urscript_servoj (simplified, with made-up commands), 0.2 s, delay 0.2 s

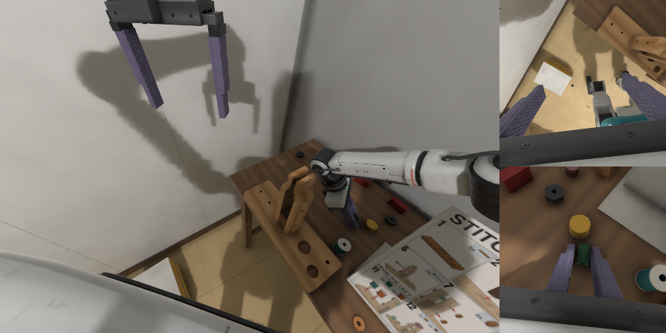R joints 87 10 -127 66 -90 91 -20, 487 -250 17, -15 -61 -78, -97 24 0, 27. L joints 148 38 -122 96 -47 95 -133, 407 209 406, 0 0 -100, 0 -100 0, 128. Torso joints 390. Base. Head 15 47. Camera 147 21 558, 66 18 -73, 26 -97 0
right: servoj([1.5245, 0.1703, -2.2204, 1.1458, -1.5684, 1.5877, -0.3408])
right: rq_move(202)
left: servoj([2.5767, 0.6631, -2.1214, 1.6776, -0.8196, 1.6613, -2.3127])
left: rq_move(0)
set_torso([0.390])
set_base([0.000, 0.000, 0.0000])
set_head([0.2635, 0.8198])

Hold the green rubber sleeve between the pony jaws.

right: servoj([1.6031, 0.5371, -2.1124, 1.4749, -1.5862, 1.2812, -0.3750])
set_base([0.000, 0.000, -0.0001])
set_head([0.2618, 0.8197])
